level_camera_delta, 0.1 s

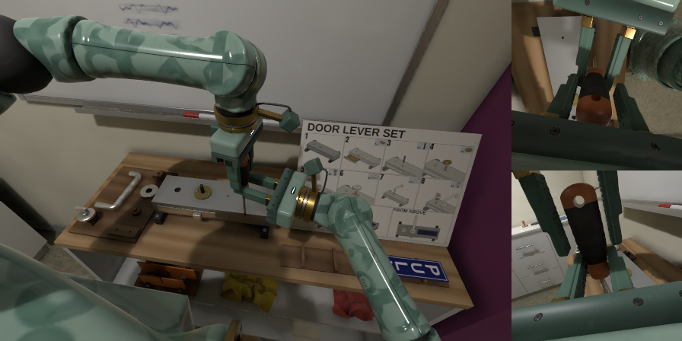R -23 361 339, -92 1 39, 39 -3 92, 27. L -24 330 335, 3 100 3, -39 4 -92, 46. Base. Camera 584, 1 69 72, 100 -1 0

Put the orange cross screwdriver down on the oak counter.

R500500500500500500473 L499482500500500500500 B500500500
